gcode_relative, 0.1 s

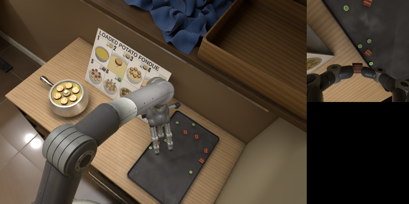R 633 161 903, -3 -8 -100, -34 -94 9, 14, tips 0 -21 158, 30 116 164, 0 17 161, -30 116 165. Base. Camera 285 -141 1923, 36 35 -87, 79 -61 8

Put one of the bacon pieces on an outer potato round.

G91 G1 X-12.9 Y22.3 Z7.4 A-0.2 B0.0 C2.0 S0.0
M100 (ring) 0.0 -1.0 -0.1
